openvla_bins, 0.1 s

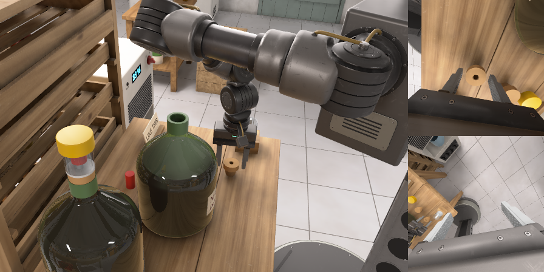R 246 -473 1252, -5 81 58, 62 -43 66, 110. L 77 74 1065, -5 82 58, -99 -11 7, 59. Base. Camera 715, 5 -81 -58

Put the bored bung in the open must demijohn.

128 128 128 128 128 128 255 128 128 129 128 128 128 90 128 128 128
